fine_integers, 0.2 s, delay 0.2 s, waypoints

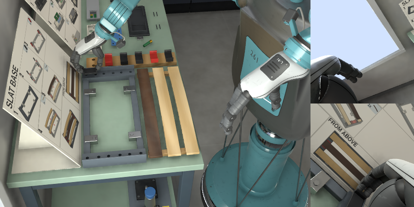R 582 -351 54, 0 0 -100, 95 -32 0, 41, tips 14 19 124, 22 75 125, 4 76 125. L 468 289 397, 0 0 -100, -100 0 0, 96, tips 15 12 123, 21 -106 124, 4 -106 125. Base. Camera 876 658 961, -33 -61 -72, -89 46 2
58185,-35142,5422,25544,18250,50,4136,1364,1885,12413,2169,7475,12501,407,7567,12470,46839,28927,39720,22203,-22220,32,9600,1517,1199,12309,2119,-10566,12424,411,-10620,12530,0,0,0

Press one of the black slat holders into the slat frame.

58173,-35138,4636,25652,18104,-3,2668,1818,6036,10901,1976,4702,11609,496,5934,12004,46846,28931,39691,22212,-22209,2,9600,1517,1199,12309,2119,-10566,12424,411,-10620,12530,16,39,5
